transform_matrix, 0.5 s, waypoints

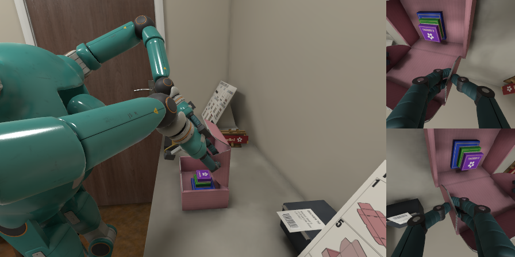R 530 -165 153, 58 34 -74, -14 94 32, 0, tips 0 -7 144, 12 6 146, -12 8 146. L 527 34 154, 59 -33 -74, 13 94 -32, 0, tips 0 8 144, 12 -4 147, -12 -7 146. Base. Camera 430 -646 425, 8 94 -33, 100 -9 -2
right matrix: -0.801 -0.143 0.581 0.530 0.083 0.936 0.343 -0.165 -0.593 0.323 -0.738 0.153; gripper: 0.000; thumb: 0.000 -0.007 0.144; index: 0.012 0.006 0.146; middle: -0.012 0.008 0.146
left matrix: -0.796 0.127 0.592 0.527 -0.093 0.940 -0.328 0.034 -0.598 -0.317 -0.737 0.154; gripper: 0.000; thumb: 0.000 0.008 0.144; index: 0.012 -0.004 0.147; middle: -0.012 -0.007 0.146
base: 0.000 0.000 0.000

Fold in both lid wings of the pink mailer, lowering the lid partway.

right matrix: -0.604 -0.243 0.759 0.509 0.068 0.933 0.353 -0.166 -0.794 0.265 -0.547 0.134; thumb: 0.000 0.014 0.133; index: 0.012 -0.014 0.136; middle: -0.012 -0.013 0.135
left matrix: -0.597 0.233 0.767 0.504 -0.081 0.934 -0.347 0.032 -0.798 -0.269 -0.539 0.139; thumb: 0.000 -0.014 0.132; index: 0.012 0.017 0.135; middle: -0.012 0.011 0.136
